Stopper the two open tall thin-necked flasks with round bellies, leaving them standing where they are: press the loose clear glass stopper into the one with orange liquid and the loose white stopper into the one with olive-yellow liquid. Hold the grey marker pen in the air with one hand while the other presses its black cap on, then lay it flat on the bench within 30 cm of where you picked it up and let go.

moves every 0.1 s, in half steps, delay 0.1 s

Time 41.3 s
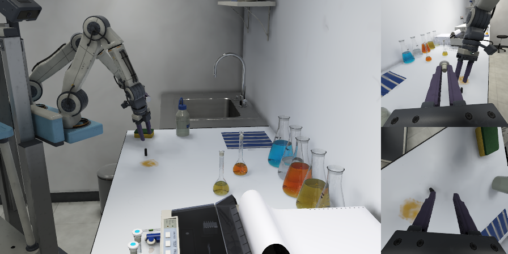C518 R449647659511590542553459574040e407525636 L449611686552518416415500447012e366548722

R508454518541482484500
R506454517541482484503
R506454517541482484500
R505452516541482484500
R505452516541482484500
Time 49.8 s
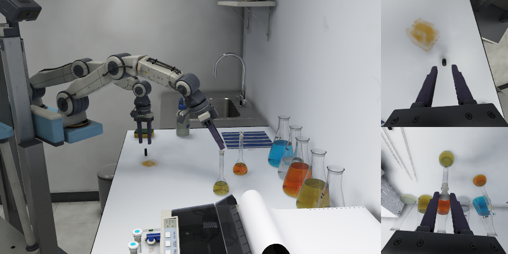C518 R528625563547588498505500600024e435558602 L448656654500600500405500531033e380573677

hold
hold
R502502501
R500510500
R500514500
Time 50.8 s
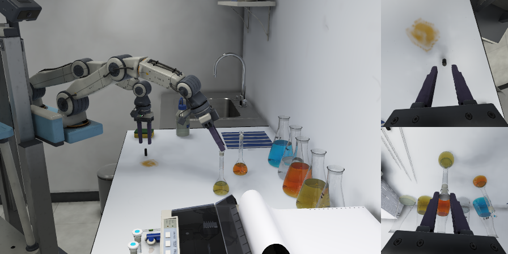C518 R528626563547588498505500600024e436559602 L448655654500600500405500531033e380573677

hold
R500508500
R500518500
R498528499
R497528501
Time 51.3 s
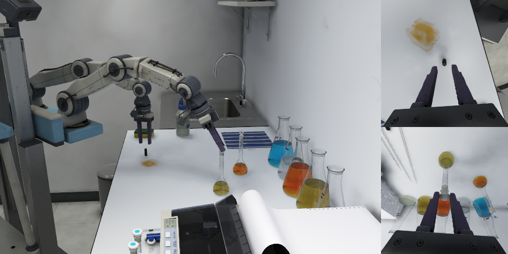C518 R528628563547588498505500600024e436560602 L448655654500600500405500531033e380573677

R497534501
R496542502
R496542502
R496544502
hold
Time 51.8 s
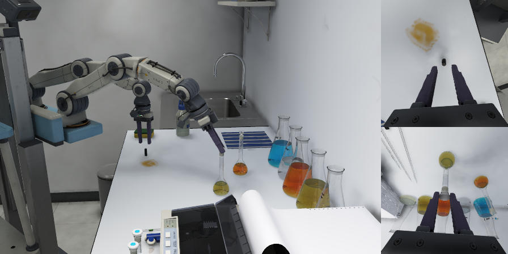C518 R528628563549587497505501600024e435558602 L447655654500600500405500531033e380573677

hold
R499532502
R499520502
R499508502
R499498502
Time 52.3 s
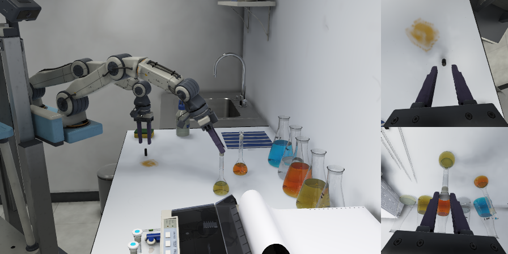C518 R528628563548587497505500600024e436559602 L447656654500600500405500531033e380573677

R499494502
hold
hold
hold
hold
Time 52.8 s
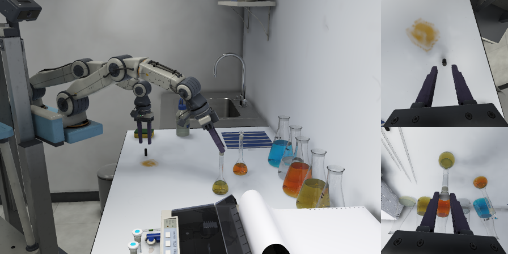C518 R528628563547588498505500600024e436560602 L448655654500600500405500531033e380573677

hold
hold
hold
R500498500
hold
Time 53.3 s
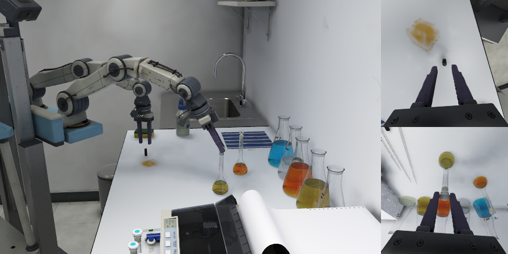C518 R528628563547588498505500600024e436560602 L448655654500600500405500531033e380573677

hold
hold
R500502500 L500530500
R500506500 L500558500500502500497
L499568502
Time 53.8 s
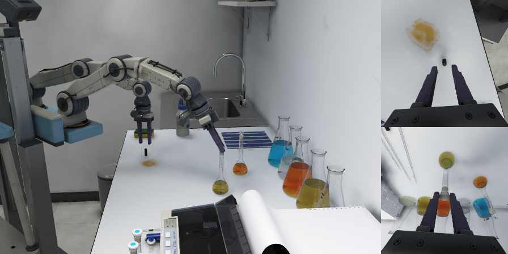C518 R528628563547588498505500600024e436560602 L448658654500600500405500531033e381575676

L500552500
L500530500
hold
hold
R499500502500500500523 L500500500500500500471
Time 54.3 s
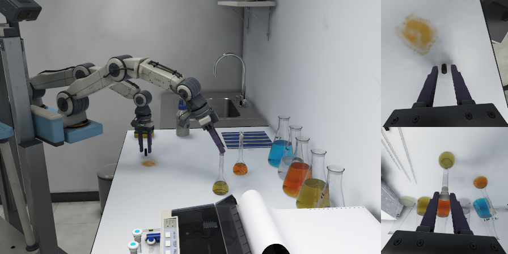C518 R528628563547588498505500600024e436560602 L448666654500600500405500532030e382578676

hold
R500500500
hold
R497496498500500500495 L502494501
R475474491500498500500 L506464497497504494500
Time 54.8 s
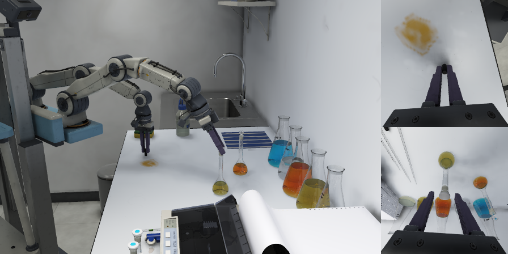C518 R528628563547588498505500600045e436560602 L448667654500600500405500532011e382578676

R450454479500498500496 L514430492492508486500
R422466463500494500500 L525412484485514478500
R405500448500494500496 L532416479481520473500
R399536438500492500500 L542426475478524469500
R403550429500492500495 L546430471478524467500
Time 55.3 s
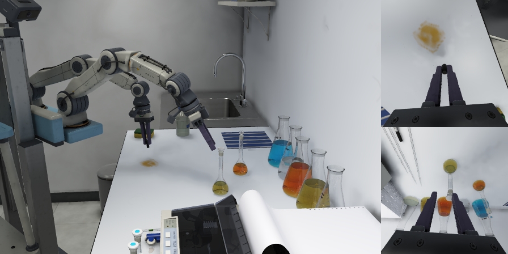C518 R515625556547588499502500600034e427551599 L452653652513599491409515540011e377565679

R412556420500492500500 L550432469479524465500
R422558410500492500496 L553434468479524465500
R437560400500492500500 L554436466476524466500
R453558393500490500495 L554436466476524466500
R465562388499490502500 L554436466478524467500
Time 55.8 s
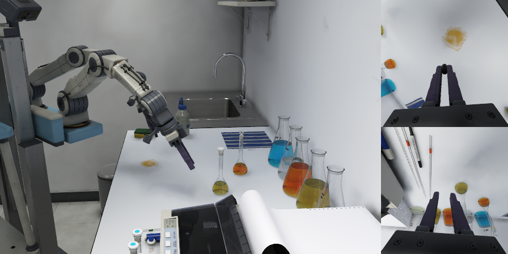C518 R498636537547588502496500600020e421558586 L463638645533590471425544550011e374558682

R472568392499492502496 L551432467479524465500
R477586411500494500500 L552432465479524465500
R484596436500496500500 L548436468478524467500
R491574463 L535456479483518477500
R496538482498498499500 L518476489
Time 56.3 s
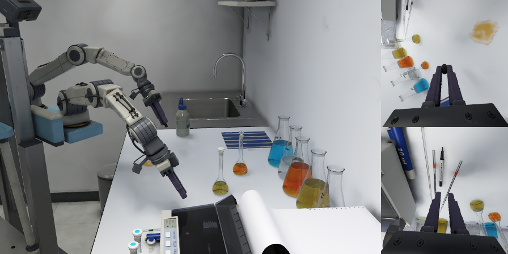C518 R493653518546588505490499599016e422584573 L474625638547573451448568552011e375558685

L505492496
hold
hold
hold
R502534501
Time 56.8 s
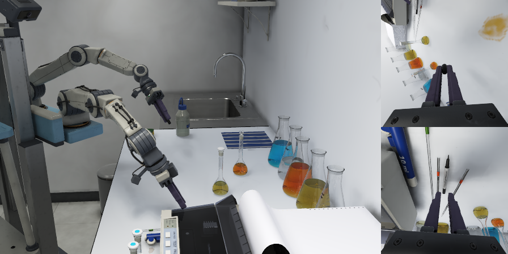C518 R493656517547588505489500599016e421586572 L475623637548570448452571552011e376559686

R503566499
R501574503
R500554504
R501534507
R500526509
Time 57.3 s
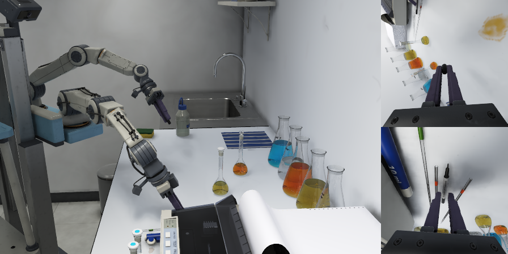C518 R493667517547588505489500599016e422592572 L475623637548571448452571552011e376559686

R499518506
hold
hold
R500500500500500500484
hold
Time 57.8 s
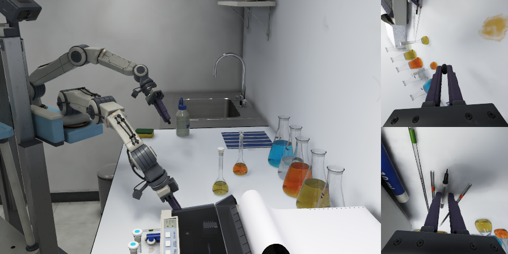C518 R493670518547588505489500599013e422591572 L475623637548571448452571552011e376559686

R500500500
hold
R501494503501502503500 L501502498
R501462519503508506500 L513520485
R500428541505514512500 L523536472
R498422577508522518500 L522536473
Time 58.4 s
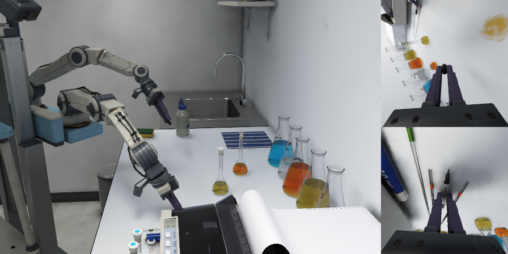C518 R493665521545589504493499600009e423584574 L477626635548571448452571552011e377562684

R498438609510528524500
R498462632511532529500 L505506496
R499474640513532530500
R496482640513534530500
R496484640513534530500
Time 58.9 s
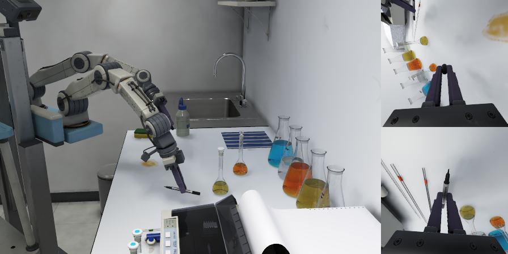C518 R492656547527596503516492598009e427561590 L479628633548571448452571552011e379566683

R497484643513534530500
R499484644513534530500
R499482644513536530500
R497480643513536530500
R497480643513536530500
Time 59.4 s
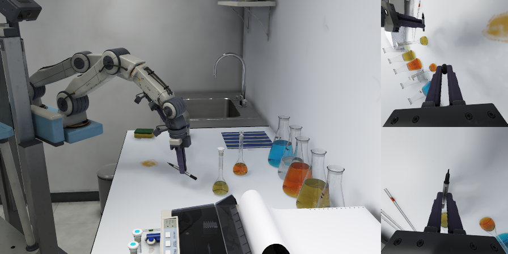C518 R492652577506600507543491590009e432552605 L479628633548571448452571552011e379566683

R499482644513534530500
R499482644513534530500
R499480644513534530500
R499480644513536530500
R501480636511534529500
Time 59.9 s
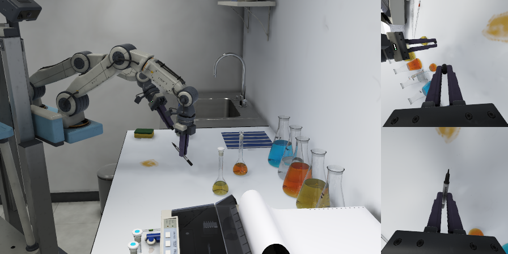C518 R491648608487598516566496575009e438551618 L479628633548571448452571552011e379566683

R500486597509524521500
R499492550
hold
hold
hold
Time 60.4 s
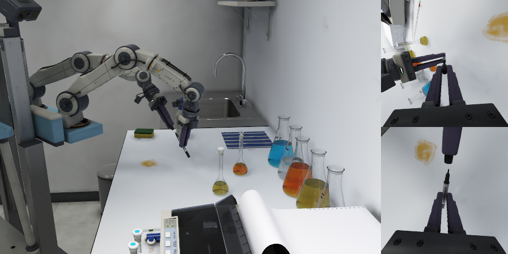C518 R491646621480596521573500568009e440552623 L479628633548571448452571552011e379566683

hold
hold
R500500500
R501502498
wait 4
L505504496
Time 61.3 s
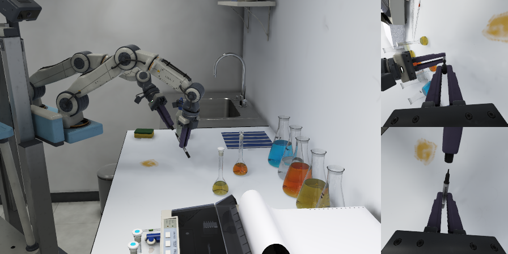C518 R491646620480596521573500568009e440553623 L479628633548571448452571552011e379566683

L511510493
L515518486
L516522484
L517526482
L518526480
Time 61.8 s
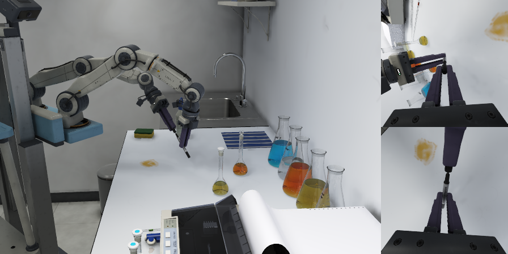C518 R491646620480596521573500568009e440553623 L482632631548571448452571552011e381573682

L519526479
L517526478
L518526480
L517526482
L514524483
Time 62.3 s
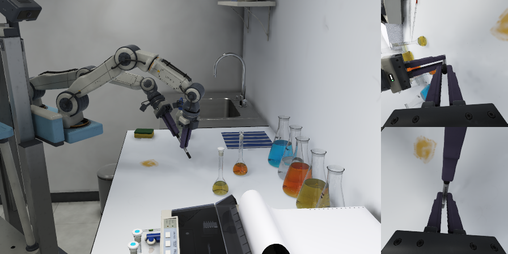C518 R492647619482596520574500567009e440553623 L485636627547571448452571552011e385585680

hold
hold
hold
hold
L499512497
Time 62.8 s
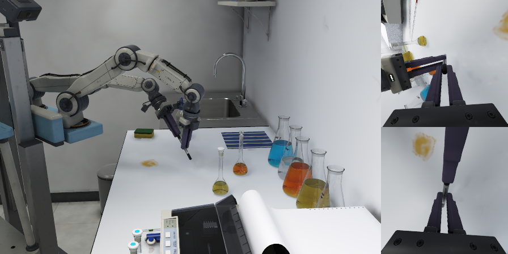C518 R493648619483597519574500567009e440553623 L486636627547571448452570552011e385590679

L495504502
L490498506
L488494509
L492496507
hold
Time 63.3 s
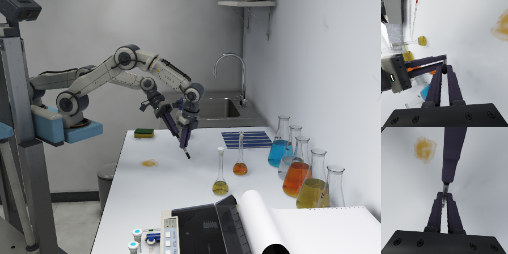C518 R491647620481596521573500568009e440552623 L484635628548571448452571552011e383580680

L498498503
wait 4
L499498502
hold
hold
hold
L500500500500500500534
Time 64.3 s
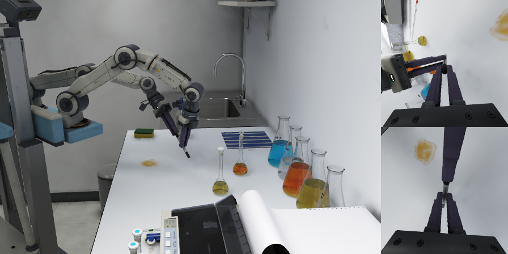C518 R491646620480596521573500568009e440552623 L484635628548571448452571552011e383579680

hold
hold
hold
L496496502500500500509
L479472520
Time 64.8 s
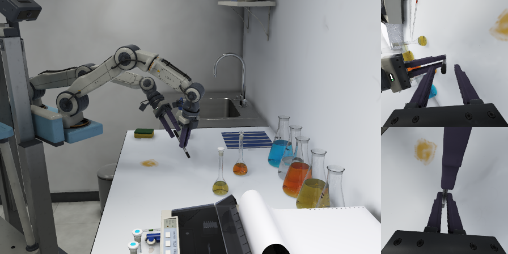C518 R491646620480596521573500568009e440553623 L484635628548571448452571552054e383579680

R498502495498500499500 L460444542500500500509
R499510465489504491500 L441424559
R501518429477510484500 L432420563500500500508
R502526403469512478500 L429420565
R504528392465514476500 L427422564502500501509
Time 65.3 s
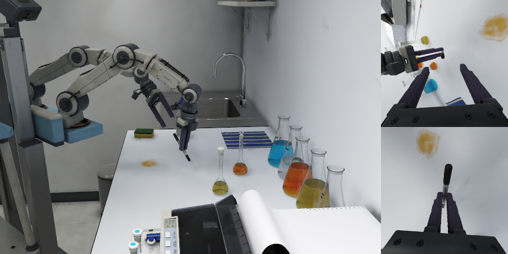C518 R491649611488598512576501565009e438550621 L473621639549570448452571552071e373555687

R503528389464514475500 L426422566
R503526389464514475500 L429428561
R503526389464514475500 L450448543
R503526389464514475500 L474474522
R503528389463514477500
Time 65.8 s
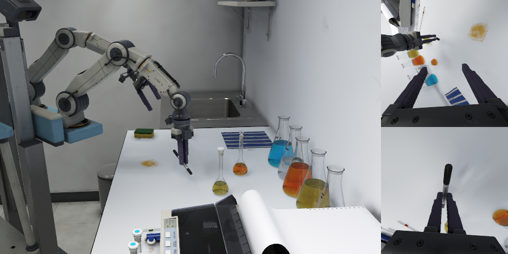C518 R492655587506599486583502556009e434548616 L460608650549571448452571552080e361539693

R502528391464512478500
R502530400466512479500
R502536411469510478500
R501546434476510482500
R502554455482506487500
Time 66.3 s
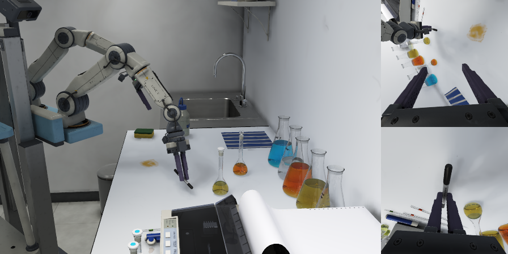C518 R493663566519591463588501548009e435551611 L460607650548571448452571552080e361539693

R502542476491504492500
hold
hold
hold
hold
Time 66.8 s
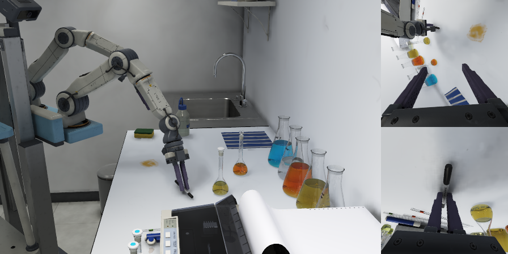C518 R493668563522588459589500546009e437555610 L460607650548571449452571552080e361539693

R500506500
R500510500
R500512500
R501508498500500500527
hold
hold
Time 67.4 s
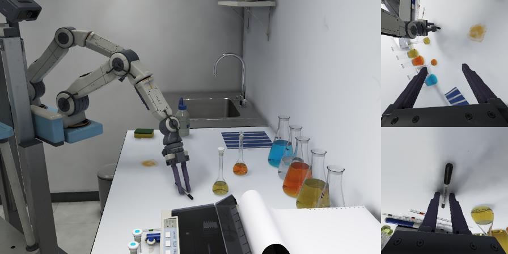C518 R493670563522588459589500546036e438556609 L460608650548571449452571552080e361539693

hold
hold
hold
R492456502
R485412506498500499523
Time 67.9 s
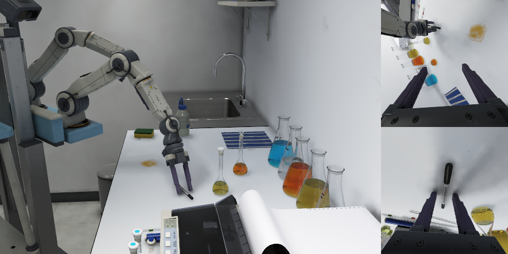C518 R493669563522589459589500546036e437555609 L460608650548571449452570552080e361539693

R482376508
R479370509500500500532
R482370508
R480376507
R485414506
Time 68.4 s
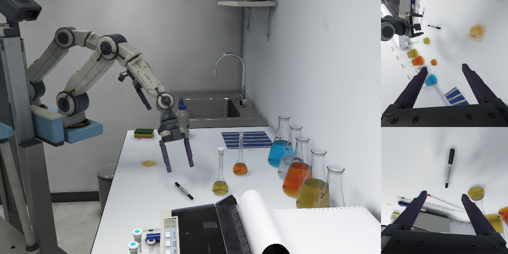C518 R489642565522588458589500546080e424539616 L460607650548571448452571552080e361539693

R493456505
R497488501
hold
hold
hold
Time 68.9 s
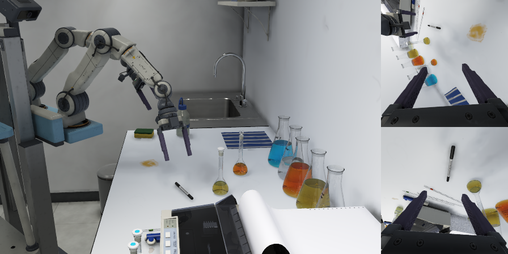C518 R488636565522588459589500546080e421536617 L460607650548571449452571552080e361539693

hold
hold
hold
hold
hold
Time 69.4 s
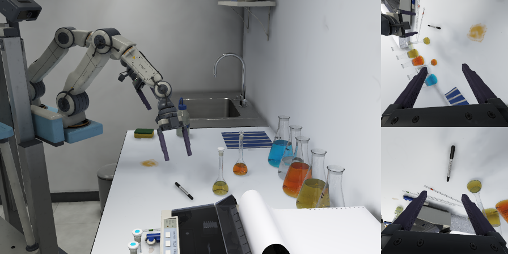C518 R488636565522588459589500546080e421536617 L460607650548571449452571552080e361539693

hold
hold
hold
hold
hold
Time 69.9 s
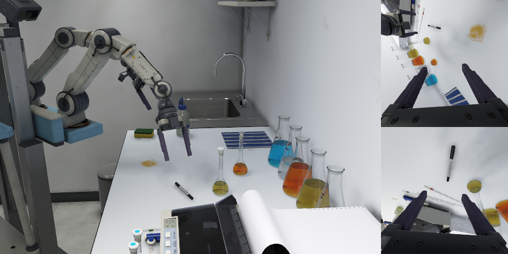C518 R488636565522588459589500546080e421536617 L460607650548571449452571552080e361539693

done
